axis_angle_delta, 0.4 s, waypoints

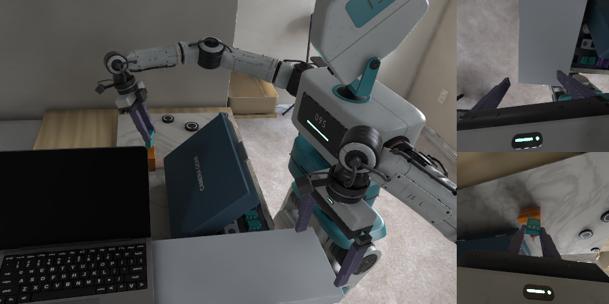R 518 -380 993, -32 22 -92, -56 -83 0, 37. L 350 320 1147, 0 0 -100, 0 -100 0, 128. Base. Camera 770 664 1749, -38 -70 -61, -91 40 10

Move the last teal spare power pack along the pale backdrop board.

right position: -1.8 -9.0 -2.0; rotation: 0.00 -0.03 1.00 15.5; gripper: 2.7
left position: -0.1 0.1 0.0
base: 0.0 0.0 0.0
